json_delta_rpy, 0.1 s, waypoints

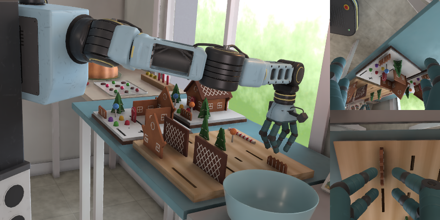R 465 -563 914, 0 1 -100, -86 51 1, 20, tips 19 -18 131, 19 18 131, -19 18 131, -19 -18 131. L 468 327 1045, 10 -43 -90, 98 22 1, 112, tips 19 66 131, 19 -66 131, -19 -66 131, -19 66 131. Base. Camera -704 -878 1352, 82 50 -29, 53 -84 6

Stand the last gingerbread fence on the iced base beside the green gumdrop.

{"right": {"position": {"x": 2.4, "y": -9.2, "z": -22.0}, "rotation": {"roll": -0.7, "pitch": -0.3, "yaw": 0.1}, "thumb": {"thumb_x": 0.0, "thumb_y": -0.1, "thumb_z": 0.4}, "index": {"index_x": 0.0, "index_y": -0.1, "index_z": 0.1}, "middle": {"middle_x": 0.0, "middle_y": -0.1, "middle_z": 0.1}, "ring": {"ring_x": 0.0, "ring_y": 0.1, "ring_z": 0.0}}, "left": {"position": {"x": 0.5, "y": 0.5, "z": 0.1}, "rotation": {"roll": -0.1, "pitch": 0.0, "yaw": 0.0}}, "base": {"forward": 0.3, "left": 0.5, "turn_left": 0.0}}
